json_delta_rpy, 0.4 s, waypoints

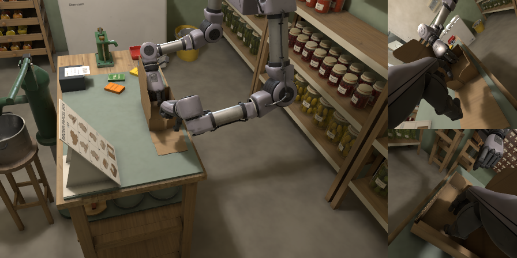R 332 -51 853, -3 -3 -100, -1 100 -3, 33, tips 15 23 124, 23 71 126, 5 71 126, -11 41 66, -27 38 59. L 334 178 910, 18 -17 -97, -7 98 -18, 33, tips 15 -13 111, 24 -79 113, 5 -43 74, -11 -40 66, -27 -38 59. Base. Camera 588 1114 1726, -26 -71 -66, -95 30 6

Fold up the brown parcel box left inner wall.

{"right": {"position": {"x": -0.6, "y": -1.9, "z": -34.0}, "rotation": {"roll": 0.1, "pitch": -0.2, "yaw": -0.1}, "grip": 0.34, "thumb": {"thumb_x": 0.1, "thumb_y": -0.2, "thumb_z": 0.0}, "index": {"index_x": 0.0, "index_y": -0.6, "index_z": 0.0}, "middle": {"middle_x": 0.0, "middle_y": -0.8, "middle_z": -0.9}, "ring": {"ring_x": 0.1, "ring_y": -0.1, "ring_z": 0.8}, "little": {"little_x": -0.1, "little_y": 0.0, "little_z": 0.1}}, "left": {"position": {"x": -1.3, "y": 42.4, "z": -10.0}, "rotation": {"roll": -2.1, "pitch": 9.4, "yaw": -0.1}, "thumb": {"thumb_x": -0.1, "thumb_y": 0.0, "thumb_z": -0.1}, "index": {"index_x": 0.3, "index_y": 0.1, "index_z": 0.1}, "middle": {"middle_x": 0.0, "middle_y": 0.2, "middle_z": -0.1}, "ring": {"ring_x": -0.1, "ring_y": 0.0, "ring_z": 0.1}, "little": {"little_x": -0.2, "little_y": 0.2, "little_z": -0.8}}, "base": {"forward": 0.1, "left": 0.1, "turn_left": 0.0}}
